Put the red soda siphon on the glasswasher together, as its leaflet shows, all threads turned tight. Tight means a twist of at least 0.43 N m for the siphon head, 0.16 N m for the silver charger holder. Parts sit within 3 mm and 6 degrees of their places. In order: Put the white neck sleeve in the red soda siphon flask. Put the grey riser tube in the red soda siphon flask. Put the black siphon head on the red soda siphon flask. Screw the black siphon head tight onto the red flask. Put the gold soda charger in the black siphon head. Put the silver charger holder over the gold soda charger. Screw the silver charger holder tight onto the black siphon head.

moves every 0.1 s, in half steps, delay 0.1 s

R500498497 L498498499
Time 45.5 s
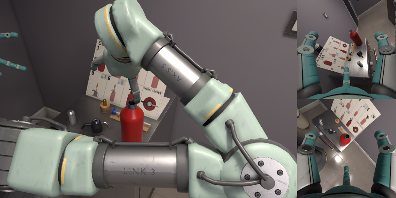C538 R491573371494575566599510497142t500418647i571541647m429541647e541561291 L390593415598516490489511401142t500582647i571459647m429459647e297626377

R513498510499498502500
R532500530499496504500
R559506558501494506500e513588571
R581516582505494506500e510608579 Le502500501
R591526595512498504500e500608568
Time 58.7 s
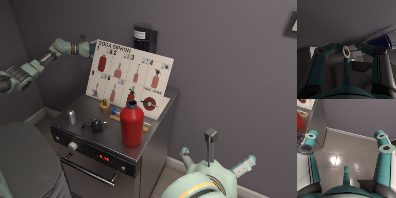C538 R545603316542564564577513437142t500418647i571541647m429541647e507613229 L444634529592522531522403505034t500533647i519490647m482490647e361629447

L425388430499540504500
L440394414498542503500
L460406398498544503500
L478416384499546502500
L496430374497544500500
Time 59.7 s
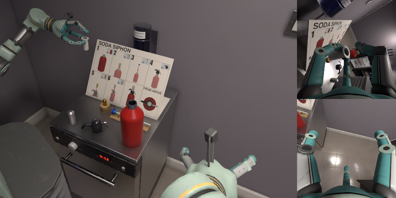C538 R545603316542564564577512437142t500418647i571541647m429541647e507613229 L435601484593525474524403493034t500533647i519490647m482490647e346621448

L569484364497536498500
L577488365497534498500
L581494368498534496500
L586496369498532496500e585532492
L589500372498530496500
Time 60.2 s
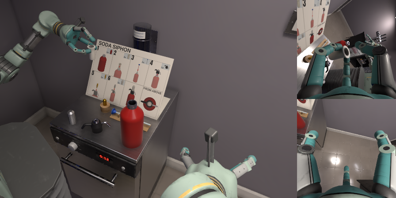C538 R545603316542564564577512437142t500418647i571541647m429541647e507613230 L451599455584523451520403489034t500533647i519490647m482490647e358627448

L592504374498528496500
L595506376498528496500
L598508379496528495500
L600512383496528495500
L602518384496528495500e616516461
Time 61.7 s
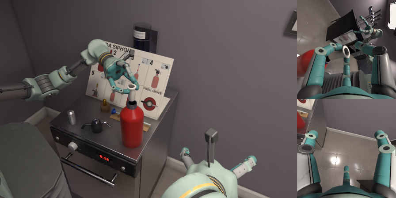C538 R545603316542564564577513437142t500418647i571541647m429541647e507613229 L493608404562517423511401487034t500533647i519490647m482490647e399635434

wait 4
L496498502
hold
hold
hold
L498506499506500502500
L500516497509500505500
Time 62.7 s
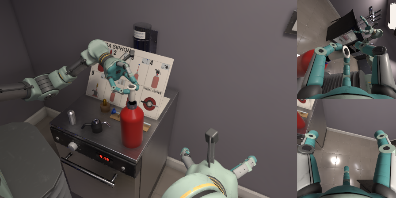C538 R545603316542564564577513437142t500418647i571541647m429541647e507613229 L493609405562517423511401487034t500533647i519490647m482490647e399636434

L500526497509500505500
L498532499506500502500
L498542499
L497548500
L497542500
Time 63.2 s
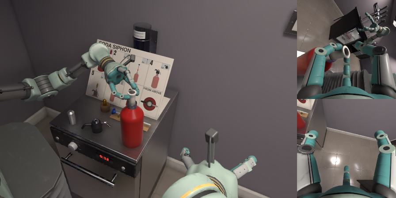C538 R545603316542564564577513437142t500418647i571541647m429541647e507613230 L493616404562522424513402482034t500533647i519490647m482490647e398636434

L497532500
hold
L496508499
hold
hold
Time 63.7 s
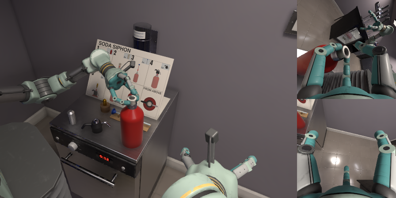C538 R545603316542564564577513437142t500418647i571541647m429541647e507613229 L493621404562522424513402482034t500533647i519490647m482490647e396640433

L497496500
hold
R490496500501506508500t500508500i493496500m507496500 Li499500500m500499500
R476492502503518525500t500512500i490494500m510494500 Li500501500m501500500
R458484505505526536500t500511500i490495500m510495500 L494490501t500502500i501499500m499499500
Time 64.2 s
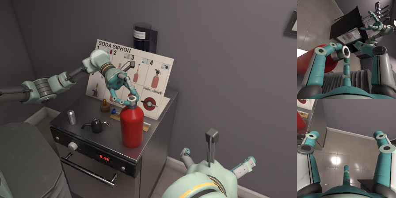C538 R544603316541565564575515436137t500423647i566538647m434538647e507613230 L493621404562522424513402482035t500533647i519489647m481490647e396640433

R444480507504530541500t500508499i491495499m509495499 L490476507502498501500t500503500i502498500m498499500
R437476510502530540500t500506500i491495500m509495500e515440509 L485462513t500505500i503498500m497498500
R431476510502530540500t500505500i491494500m509494500 L482454517504496501500t500507500i510494500m490494500
R426472514504534541500t500506500i490494500m510494500 L472450524510490503500t500514500i517490500m482489500
R417466519504536541500t500507500i490494500m510494500 L460450532515482507500t500520500i522487500m477486500e468470528
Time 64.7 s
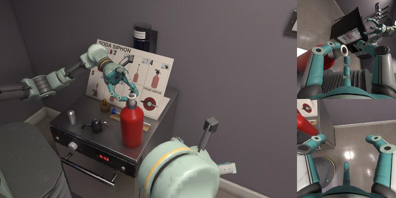C538 R533599318534575557552535422106t500436647i551530647m449530647e510602231 L491616406563524426514403481050t500540647i526485647m474486647e395637435

R409460526503538542500t500508500i490494500m510494500 L445448541521476509500t500524499i524486499m476485499
R395450535502542547500t500508500i490494500m510494500 L430452552525470510500t500525499i524486499m476486499
R385444545501548551500t500508500i490494500m510494500e548424621 L416454559529466512500t500525499i524486499m476486499
R379440556500552553500t500508500i490494500m510494500e539406626 L406460564530464513500t500515500i520488499m480489499
R380440564498554552500t500508500i489494500m511494500e527398629 L402468565530462513500
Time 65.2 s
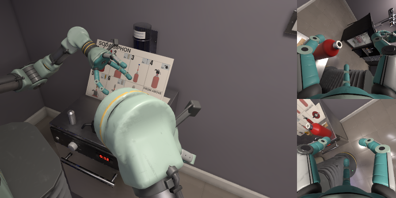C538 R510590326522585549507548413071t500450647i535520647m465520647e522589255 L477606418574542448528410467139t500581647i566462647m434462647e380627445

R384442572497554550500t500511500i489494500m511494500e515400635 L399476566531462512500t500502500i505497500m495497500
R391446583497554550500t500512500i494496500m506496500e502406638 L397482565531462512500t500501500
R397452595495554549500t500512500i495497500m505497500e492416638 L396486563532462514500
R405460606495554546500t500512500i496498500m504498500e483426633 L396490563529462515500
R415470616493552545500t500501499i497498499m503499499e477446638 L396492563529462515500t500499500
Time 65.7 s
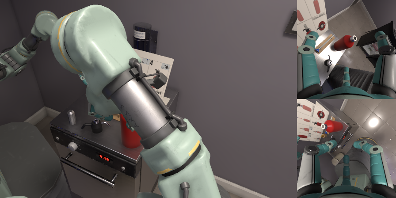C538 R487580344508592539457539418043t500467647i524514647m476514647e522569284 L456603433580557481546422459142t500583647i571459647m429459647e357616451

R427482628493550542500t500508497i487493495m513493495 L398492560527462514500
R441500636492548537500t500505500i499500500m501500500 L413492551524468511500
R451518642492542534500t500503501m498501501 L432492539518476509500
R464536644492536527500t500501501 L460494522511486506500
R476552643496528522500
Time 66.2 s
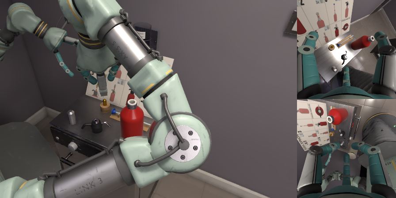C538 R474581372495594532425518436035t500472646i521513646m479512646e516567313 L439602445577564508561432458142t500582647i571459647m429459647e340608450

R485568637497518513500
R491580629500510507500t500501500i501500500
R494592622e471572584
R498602614e471578574
R501610607e472586566
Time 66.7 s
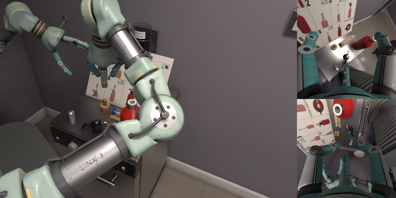C538 R472598400492595531419511443035t500474646i522513647m478513646e509580333 L438602445576564509562433459142t500582647i571459647m429459647e340608450

R503618601
R504622594
R503628588
R501632581
R500634576e465578536
